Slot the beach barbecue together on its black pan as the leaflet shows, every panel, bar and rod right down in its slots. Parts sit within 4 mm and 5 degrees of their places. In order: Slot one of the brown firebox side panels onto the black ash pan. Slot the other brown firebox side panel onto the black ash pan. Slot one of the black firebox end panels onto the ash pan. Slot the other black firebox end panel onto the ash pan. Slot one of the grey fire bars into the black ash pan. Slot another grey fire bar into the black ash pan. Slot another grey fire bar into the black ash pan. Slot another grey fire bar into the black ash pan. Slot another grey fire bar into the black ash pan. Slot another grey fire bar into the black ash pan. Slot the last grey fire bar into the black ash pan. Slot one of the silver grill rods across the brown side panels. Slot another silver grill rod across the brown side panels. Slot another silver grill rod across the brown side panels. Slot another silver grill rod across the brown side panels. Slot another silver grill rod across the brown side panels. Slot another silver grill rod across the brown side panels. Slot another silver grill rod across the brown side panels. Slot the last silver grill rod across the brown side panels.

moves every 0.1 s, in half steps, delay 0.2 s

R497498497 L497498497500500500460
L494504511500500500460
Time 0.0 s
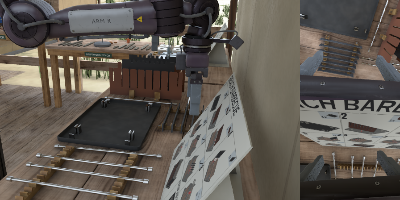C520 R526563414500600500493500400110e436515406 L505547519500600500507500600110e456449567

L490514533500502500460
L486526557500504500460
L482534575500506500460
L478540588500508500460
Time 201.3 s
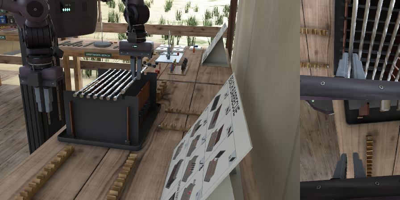C520 R424582446500600500598500480012e361488420 L488571497500600500402500520007e516471558

L497514503499500499500
L499514504
hold
hold
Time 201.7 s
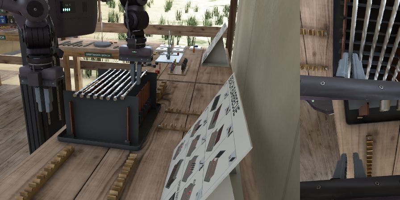C520 R424582446500600500598500480012e361488420 L488576497500600500402500520007e517474557

L500498503
hold
L500500503500500500510
L500500503500500500505
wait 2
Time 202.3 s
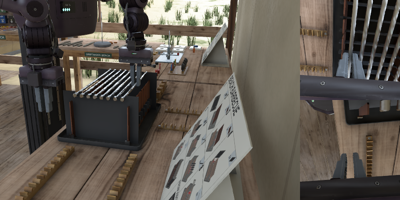C520 R424582446500600500598500480012e361488420 L488577497500600500402500520007e517474557

L500496503500500500540
L497476503500500500540
L497454503500500500540
L499430504500500500540
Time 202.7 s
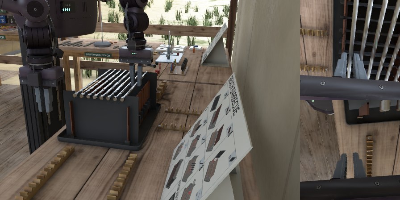C520 R424582446500600500598500480012e361488420 L488576497500600500402500520012e517474557

L497416511500500500532
L485422535e493452538
L472440562e490444550
L462468581e495460557
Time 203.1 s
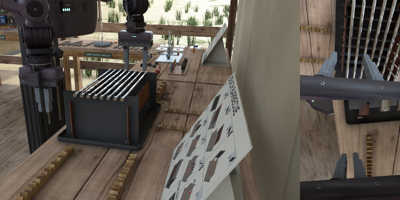C520 R424582446500600500598500480012e361488420 L487560498500600500402500520058e516467561

L458490591e503486557
L461498591
L464500582
L471500564
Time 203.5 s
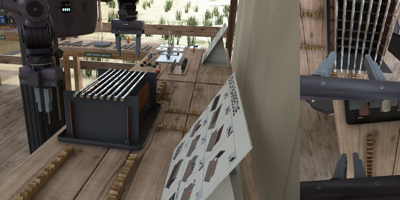C520 R424582446500600500598500480012e361488420 L479554516500600500402500520059e515459574

L479500544
L490500524
L497500508
hold
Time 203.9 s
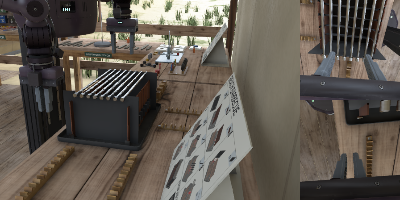C520 R424582446500600500598500480012e361488420 L473555528500600500402500520059e516459583

hold
hold
hold
L496498504e508518497
Le511522497
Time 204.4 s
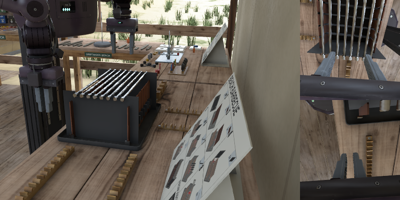C520 R424582446500600500598500480012e361488420 L473555528500600500402500520059e516460583

hold
hold
hold
hold
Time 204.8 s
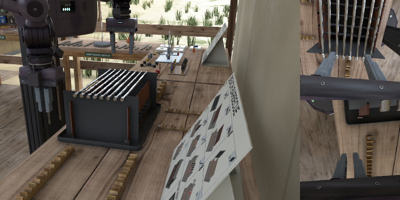C520 R424582446500600500598500480012e361488420 L473555529500600500402500520059e518462583

hold
hold
hold
hold
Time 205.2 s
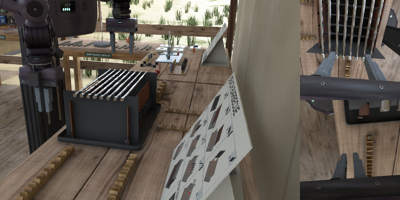C520 R424582446500600500598500480012e361488420 L473554529500600500402500520059e518462583

hold
hold
hold
hold
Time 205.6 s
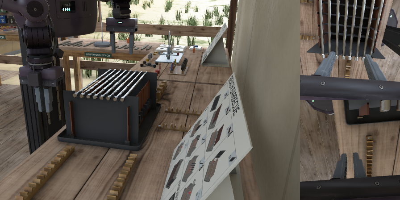C520 R424582446500600500598500480012e361488420 L473555529500600500402500520059e518462583

done
